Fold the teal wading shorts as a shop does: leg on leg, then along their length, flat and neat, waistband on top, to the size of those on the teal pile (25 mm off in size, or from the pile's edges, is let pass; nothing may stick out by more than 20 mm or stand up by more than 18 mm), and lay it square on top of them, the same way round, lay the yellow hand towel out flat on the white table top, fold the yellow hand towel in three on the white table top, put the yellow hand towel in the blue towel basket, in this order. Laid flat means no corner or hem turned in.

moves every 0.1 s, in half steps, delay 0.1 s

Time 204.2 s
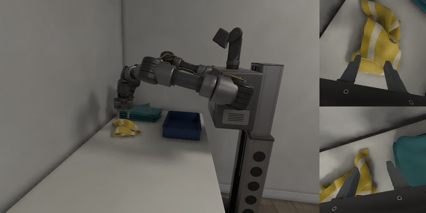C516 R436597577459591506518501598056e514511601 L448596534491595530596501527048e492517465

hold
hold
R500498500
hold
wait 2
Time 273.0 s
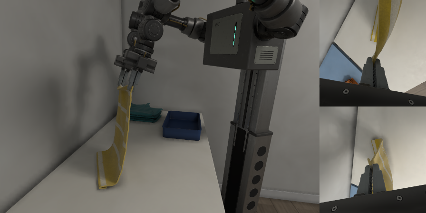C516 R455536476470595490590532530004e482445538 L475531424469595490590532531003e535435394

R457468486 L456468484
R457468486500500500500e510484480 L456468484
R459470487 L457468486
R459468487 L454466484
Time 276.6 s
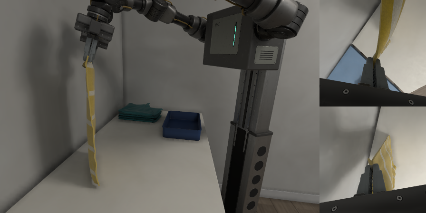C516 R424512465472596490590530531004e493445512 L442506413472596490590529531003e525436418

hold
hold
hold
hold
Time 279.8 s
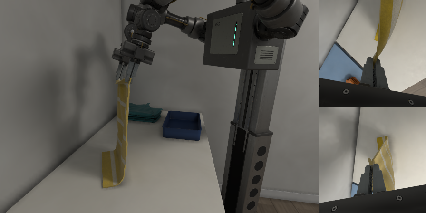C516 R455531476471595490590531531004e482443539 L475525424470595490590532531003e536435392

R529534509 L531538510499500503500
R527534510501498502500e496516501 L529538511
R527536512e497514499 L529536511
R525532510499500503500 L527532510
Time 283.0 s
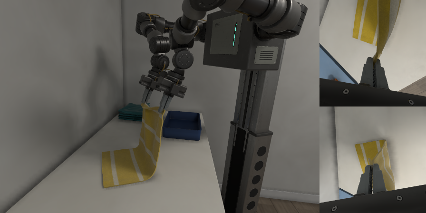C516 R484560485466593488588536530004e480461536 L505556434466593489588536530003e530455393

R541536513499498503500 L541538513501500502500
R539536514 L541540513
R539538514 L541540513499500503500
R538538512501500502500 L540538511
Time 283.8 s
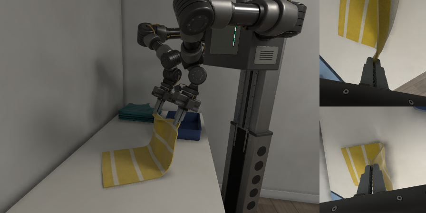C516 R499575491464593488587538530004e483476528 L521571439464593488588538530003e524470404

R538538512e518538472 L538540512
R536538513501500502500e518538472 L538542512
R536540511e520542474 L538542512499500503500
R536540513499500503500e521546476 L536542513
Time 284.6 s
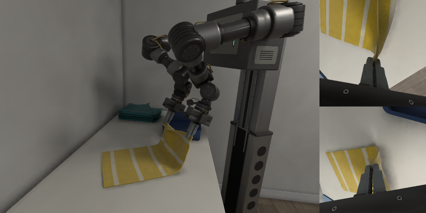C516 R513591495462592487587540530004e490493519 L536588444462592487587540529003e523490419

R533540510499500503500 L534544511
R531540510 L533544510
R531542510 L533546510501500502500
R531542510501500502500 L531548510
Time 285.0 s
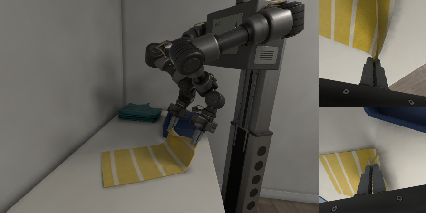C516 R520599497461591486586541530004e495503517 L542596446461591487587541529003e525501426

R531542510e530542489 L531548510499500503500
R529542511499500503500e529540492 L531548508e531560510
R529540509e525546506 L529546511e534558499
R531540508e521556524 L529548509e535554490
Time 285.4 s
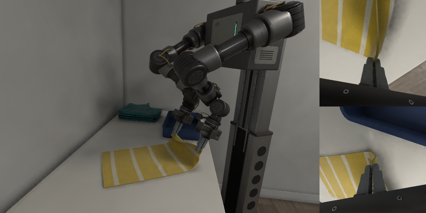C516 R525606499461591487586542530004e501511515 L548605448460591487586542529003e530513430

R526538508e520552527 L527544510e532546493
R524536508e518544528 L524540508e527540493
R518528509e513536525 L519530506e521528493
R513520506e509528525 L514524504e517520494
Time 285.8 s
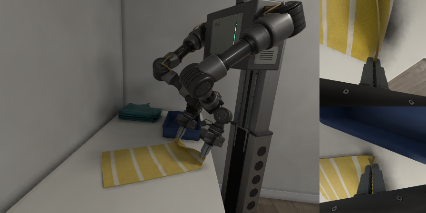C516 R531615501460591486586542529004e505521520 L553615450460591486586542529003e536522428

R507512502e504516518 L507514502
hold
hold
hold
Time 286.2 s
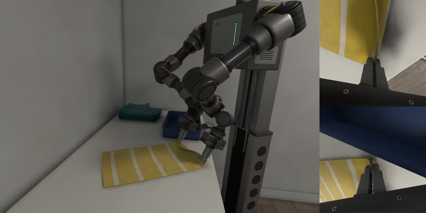C516 R532618502460591486586542529004e506525523 L555618450460591486586542529003e538525427

R510496503502500495500 L507500502501498497500e498502488
R517494505503500490500 L514502504504498492500e500496477
R521494505504500488500 L517502505504500488500e499492468
R519496506505500490500 L515502505504502488500e499490468
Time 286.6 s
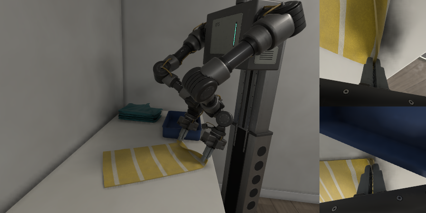C516 R534617502463592487587539530004e505524524 L557618451462592487587540530003e538524425

R515496505504500492500
R505498502
hold
hold
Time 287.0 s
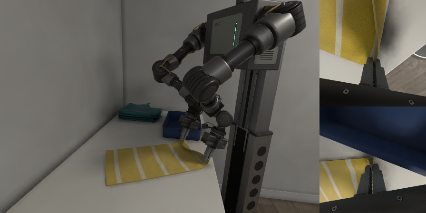C516 R537617503468594489589534531004e504523524 L558619451467594489589535530003e538523421

hold
hold
R500500500500500500540 L500500500500498500540
R500500500500500500540 L501500502500498500540
R500500500500500500540 L501500502500500500540
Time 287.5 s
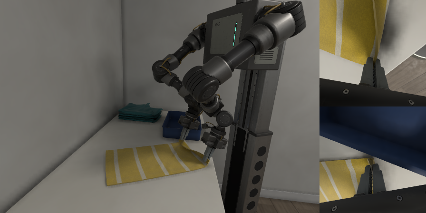C516 R537617503468594489589534530004e504523524 L558618451467594489589535530003e538523421

R501500502500500500540 L500500500500500500533
hold
hold
hold
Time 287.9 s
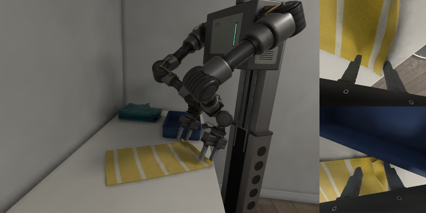C516 R537617503468594489589534530044e504523524 L558619452467594489589534531046e538523421

hold
hold
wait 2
R502494499499500498500 L503494501501502497500e500496487
R507486502501500496500 L505488502502502493500e500494477
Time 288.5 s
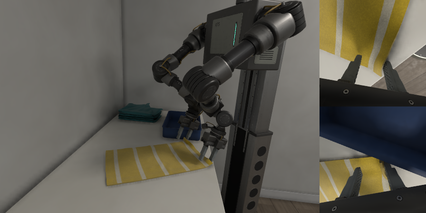C516 R537617503468594489589534530046e504523524 L558619451467594489589534531046e538523421

R510476503502500493500 L507478502504500488500e503490461
R512470504504500492500 L510472503505500485500e505490454
R513462502505500490500 L508464504507500483500e505484449
R515458499504500488500e483462481 L507458502507500483500e497474456
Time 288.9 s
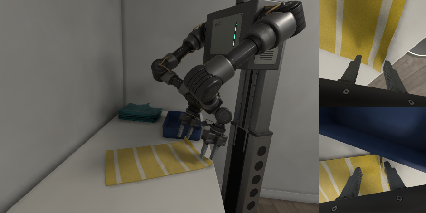C516 R538613504471595490590530531046e503521524 L560615452474596491591528531046e539522415

R511456500505500485500e476446474 L502454499507500483500
R509456501505500483500e473444484 L500454500507500483500
R508456499507500483500e472454499 L500454500505500483500
R508458497507500483500e472460510 L500452500503500484500
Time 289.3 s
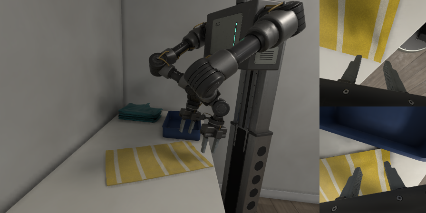C516 R540605504479598493592522532046e499512520 L560607452484599495593517532046e537515407

R505462496505500483500 L500454500504500486500
R503466497505500485500 L497460499503500490500e478454486
R501474497504500488500 L499470498502500493500e483464493
R501482497503500490500 L499478498502500495500e488472496
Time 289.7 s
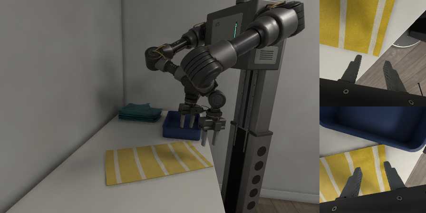C516 R541597503490599496594511532046e494505523 L560598452494600498595507532046e533507404

Le496486495
L499496498
hold
hold
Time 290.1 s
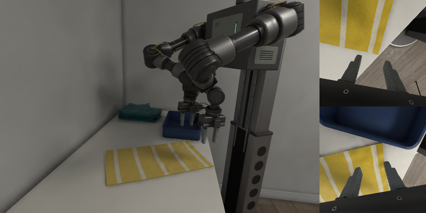C516 R542594503495600498595505532046e492503524 L560595452496600499595504532046e532503403

hold
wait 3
R500498500
hold
hold
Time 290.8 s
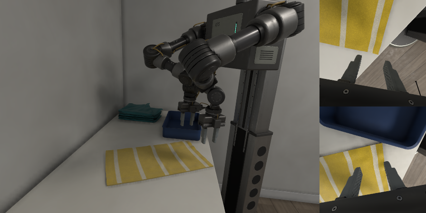C516 R542594503495600498595505532046e492503524 L560595451496600499595504532046e532503403

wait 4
R500510500 L498508501499500498500
R500520500501500497500 L494518502
R501536497502500495500 L492534503501500497500
R499546496502500495500 L492546503501500497500
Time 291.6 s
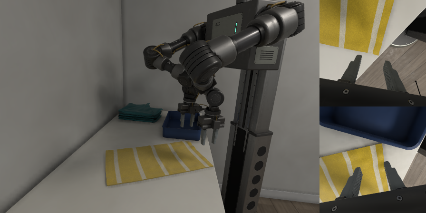C516 R542597503496600499595504532046e492504525 L559597452497600499595503532046e532504403

R501552496502500495500 L492552501501500496500
R501552497501500496500 L492552503501500497500e535544479
R502552499 L494552502e544552474
R500552500 L497554499e541548479
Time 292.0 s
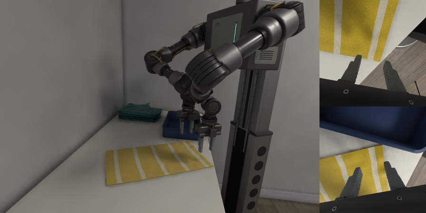C516 R542606502499600500595501532046e493511530 L558606452500600499595501532046e537510400

R499552498e517540524 L501554497
R500550500e520546531 L500550500500500500500
R501542502e516540528 L500540500
R501530502 L501528502
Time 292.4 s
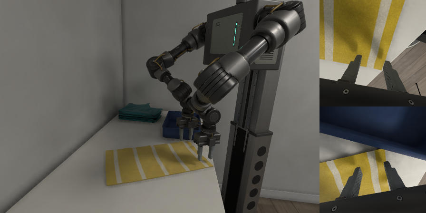C516 R542617502500600500595500532046e497519535 L558617452500600500595500532046e544519398

R500516500500500500500 L500514500
R500506500 L502506499
hold
L500500500
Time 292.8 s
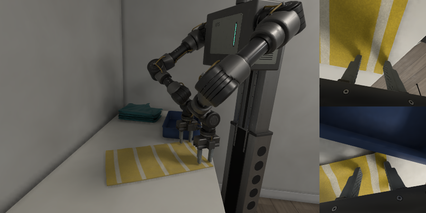C516 R542620502500600500595500532046e498522536 L558620452500600500595500532046e545521398

hold
hold
R500502500 L500502500
R500506500 L500506500
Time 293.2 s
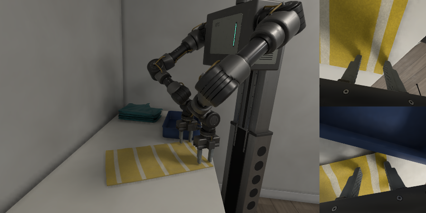C516 R542620502500600500595500532046e498522536 L558620452500600500595500532046e546521398

R502508499 L502508499
R500508500 L500508500
R500508500 L500508500
R500506500 L500508500
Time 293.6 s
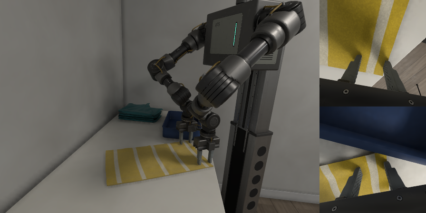C516 R542622502500600500595500532046e499523537 L558622452500600500595500532046e546522398

R500504500
hold
hold
R496502499500500500490 L496502499502500499490
R493502498 L493504498
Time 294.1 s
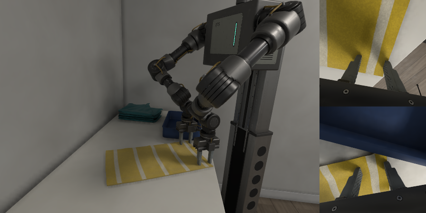C516 R542622502500600500595500532046e499523537 L558622452500600500595501532046e546522398

R492502496 L492504496
R495502498
L497502499
hold
hold
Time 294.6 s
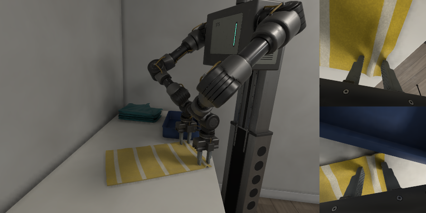C516 R541622502500600500595500532036e499523537 L557622452500600501595500532036e546521397

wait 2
R493502498500500500490 L493504498498500501490
R490502497 L488504496
R490502497
L495502498500500500497
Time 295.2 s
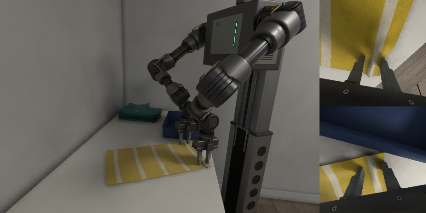C516 R540622501500600500595500532036e498523537 L556622452499600500595501532026e546521397

R498502501500500500497
hold
hold
hold
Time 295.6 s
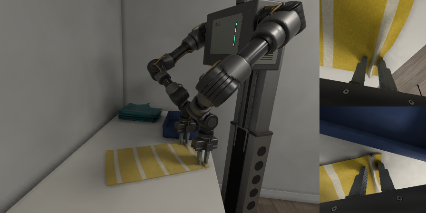C516 R539622501500600500595500532024e498522537 L555622451500600500595500532024e546521397

hold
R493502498500500500490 L495504498500500500490
R490502497 L490504495
R490502497
hold
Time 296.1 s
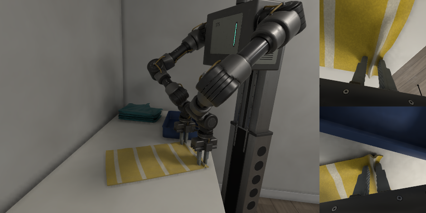C516 R539622501500600500595500533014e498522537 L554622451499600500595501532016e546521397

hold
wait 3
R496502499500500500493 L495502498500500500493
R491502499500500500493 L492502496500500500493
R491502499500500500493 L492504496500500500493
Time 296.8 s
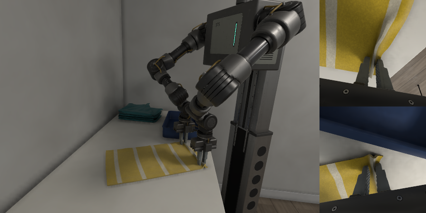C516 R538622501500600500595500532014e498522537 L554622451499600500595500532014e546520397

hold
hold
hold
hold
R498496501 L497496499
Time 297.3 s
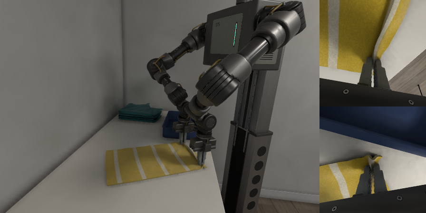C516 R537622500500600500595500532007e497521538 L553622450500600500595500532006e546520397

R498490501 L499488498
R496478501 L497478499
R496470499 L497468499
R493460498 L493460498
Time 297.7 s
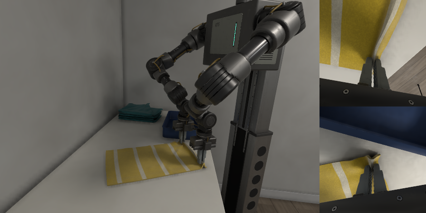C516 R537619500500600500595500532006e496520538 L553619450499600500595501532006e545519396

R490456497e481466490 L490456495
R485456495502500499500 L483456495499500498500
R478458493501500497500 L478458493501500496500
R473462490502500495500 L473462490
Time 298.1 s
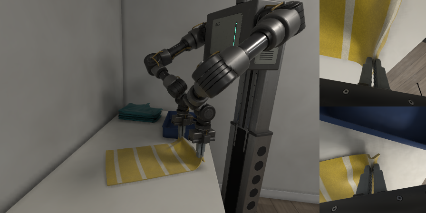C516 R535612500500600500595500532006e493515536 L551612449500600500595500532006e542513395

R469464490502500495500 L471464489501500496500
R466468489502500495500 L466468489502500493500
R464472487502500493500 L462472488502498493500
R459478487502500493500 L459478485502498493500
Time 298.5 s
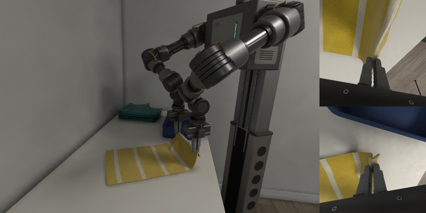C516 R528604498504600501594496533006e489508537 L544604447504600501595496532006e539506392

R457482486504500492500 L457482486502500493500
R457486486504500492500 L457486486504500492500
R454488484504500492500 L457488486504500492500
R454490484502500493500 L456492484504500492500
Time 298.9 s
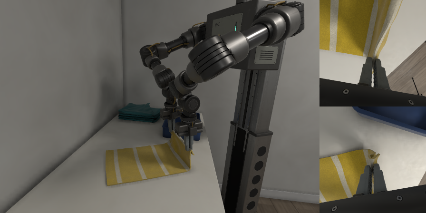C516 R520601495509600503594491532006e487503538 L536601444508600503594491532006e538501390

R456494484502500493500 L454494484502500493500
R455500486501500491500 L454498484501500491500
R454504484503500490500e499488490 L455504486503500490500
R455510486504500492500e502492482 L457512486504500492500
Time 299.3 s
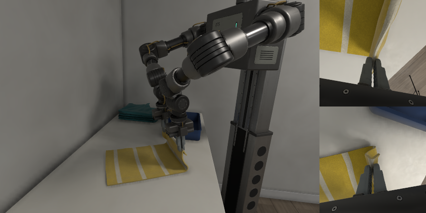C516 R511600492514599505593485532006e485500538 L527600441514599505593485532006e536498390

R459516485504500492500e505498479 L457518486504500492500
R461522486502500493500e509506478 L459522485502500493500
R461526486502500493490 L461524486502500493500
R462528488502500493500 L464526487502500493500
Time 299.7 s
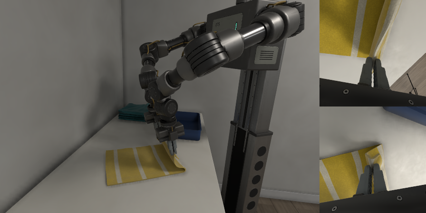C516 R502603489520598507592479532006e486499534 L518603438520598507593479532006e534498394

R464530489502500495500 L466530489502500493500
R467534490502500495500 L466534489502500495500
R471536491 L469536490
R476534492501500497500 L476536492501500497500
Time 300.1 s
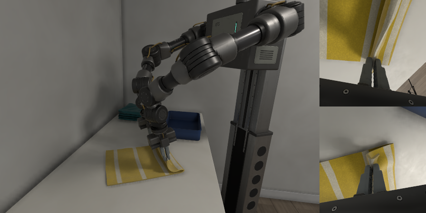C516 R496609487524597508591474532005e490503528 L512609436524597509591475531006e532501401

R480530492501500497500 L481532494
R488526496 L486524496499500498500
R490518497 L492518496499500498500
hold
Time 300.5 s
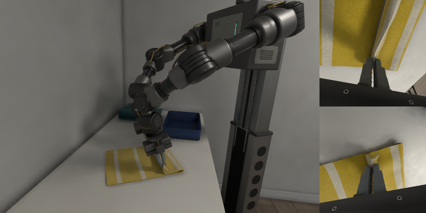C516 R492615485526596509591473531005e495507521 L508615435526596509591473531006e531506409

R498504501
R500500500 L500500500
hold
hold
R497502499499500498540 L496502499500500500540
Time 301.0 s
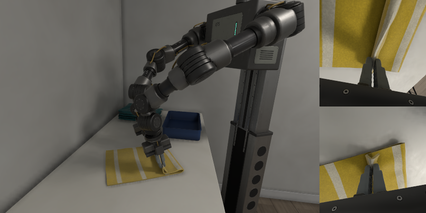C516 R491616485525596509591473531005e497508520 L508616435526596509591473531006e531507410

R495502498499500498540 L493502498
R496502499502500499540
R497500499500500500527
R500500500500500500500
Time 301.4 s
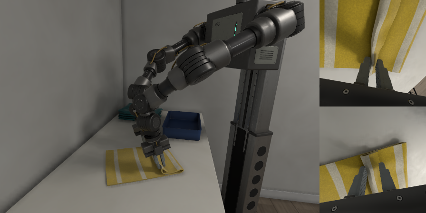C516 R491616485526596509591473531034e498509518 L507616435526596509591473531021e531507412

hold
L500500500
hold
hold
hold
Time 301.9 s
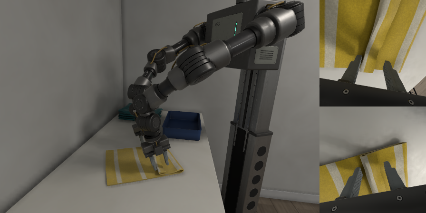C516 R491616485526596509591473531046e498509518 L507616434526596509591473531046e531507412

R500492500 L500492500
R498484501499500503500 L497482499499500503500
R493472498498500507500 L492470496498500507500
R490462497497500510500 L489462498498500511500
R488458496496500512500 L488458496496500512500
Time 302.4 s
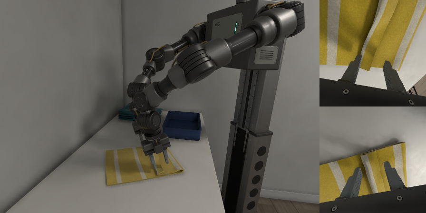C516 R490614485524597508591475531046e495506521 L506613434524597508591475532046e531505409

R485458495495500515500 L486458496495500515500
R485458493495500517500 L483460495495500515500
R483458493493500517500 L481460494495500517500
R481462494493500517500 L481462494493500517500
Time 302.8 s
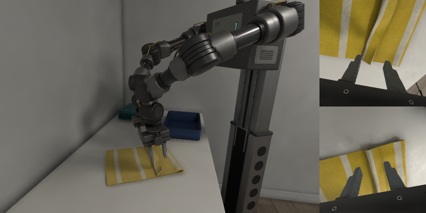C516 R488606484516599506593483532046e489500527 L504606434516599506593483532046e531498401

R481464494493500517500 L480462492494500519500
R483470493495500515500e486472514 L483470495495500517500
R488478496496500512500 L488478496496500512500
L495490498
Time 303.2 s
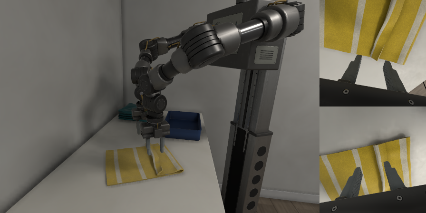C516 R484598482503600501595497533046e485494532 L499598432502600501594497533046e532492395

R497496499
hold
hold
hold
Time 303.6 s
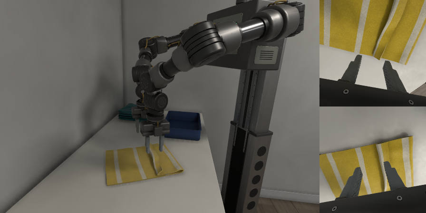C516 R483597482500600500595500532046e485493532 L499597432500600500595500533046e532491395

hold
hold
Re498500501 L500498500e497498499
Le499500496
Re495504504 Le499502496
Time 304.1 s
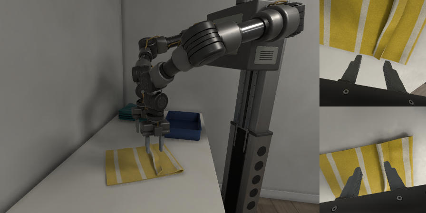C516 R483597482500600500595500533046e485493532 L499597432500600500595500533046e532491395

R498496501e494504506 Le500504494
Re494506506 Le500506494
Re493508505 Le499508492
Re493508505 Le499508492
